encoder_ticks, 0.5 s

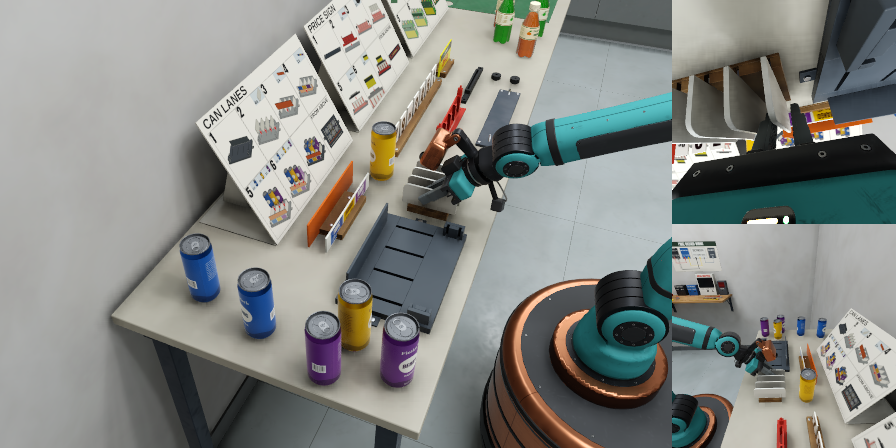R joints 14 -24 139 -17 20 22, 517 -139 50, 66 -27 -70, 38 92 0, 20. Camera 695 858 861, 2 -74 -67, -100 -2 -1
2210,1780,3630,1855,2280,2296,20

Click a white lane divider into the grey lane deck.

2210,1783,3635,1850,2273,2300,20
